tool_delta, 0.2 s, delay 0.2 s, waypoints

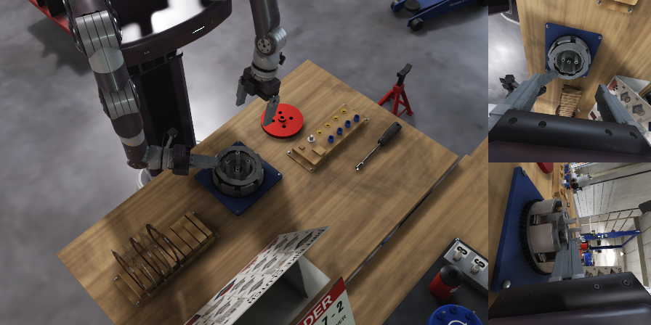R -118 1241 859, 99 16 -1, 16 -99 -1, 1. L 4 1062 908, -19 96 -19, 71 0 -71, 94. Base. Camera 2173, -2 82 57, 100 2 0

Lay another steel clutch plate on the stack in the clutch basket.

R500497499500500500499 L500500500500500500500
